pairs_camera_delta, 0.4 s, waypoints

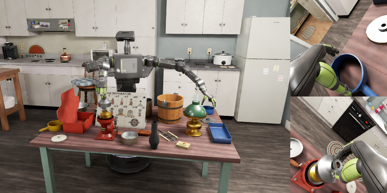R -283 3 1482, -1 96 29, -3 29 -96, 22, tips 15 27 124, 24 64 125, 6 65 125, -10 43 56, -22 42 51. L 590 82 1998, 0 95 30, -80 -18 57, 96, tips 15 12 123, 24 -106 124, 6 -106 125, -10 -40 66, -21 -39 60. Base. Camera 748, 1 -95 -30

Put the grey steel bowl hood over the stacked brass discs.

R: position x=+1 y=+25 z=+12 rotation rx=-0.4 ry=+0.0 rz=-0.1 grip=-15 thumb thumb_x=+1 thumb_y=+18 thumb_z=-5 index index_x=-1 index_y=-8 index_z=-2 middle middle_x=+0 middle_y=-10 middle_z=-3 ring ring_x=+0 ring_y=+0 ring_z=+0 little little_x=+0 little_y=+0 little_z=+0 | L: position x=+0 y=+0 z=+0 thumb thumb_x=+0 thumb_y=+0 thumb_z=+0 index index_x=+0 index_y=+0 index_z=+0 middle middle_x=+0 middle_y=+0 middle_z=+0 ring ring_x=+0 ring_y=-1 ring_z=-1 little little_x=+0 little_y=+0 little_z=+0 | base forward=+0 left=+0 turn_left=+0.0
